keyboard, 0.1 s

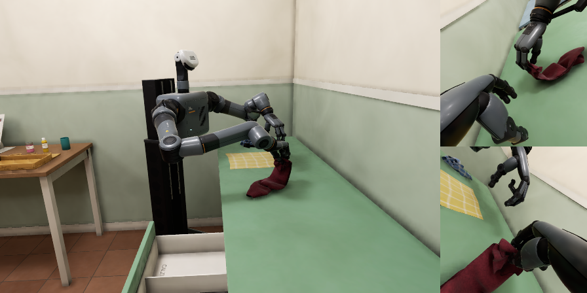R 265 423 1260, 34 92 18, 60 -36 71, 2, tips 17 47 123, 25 66 124, 6 63 125, -14 43 56. L 257 367 1438, 0 100 0, -60 0 80, 61, tips 17 -8 124, 27 -86 125, 6 -86 124, -13 -40 66. Base. Camera 1338, -1 26 97, 100 4 0

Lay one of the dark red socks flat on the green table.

R> d7 f6 w6 i3 l1 x2
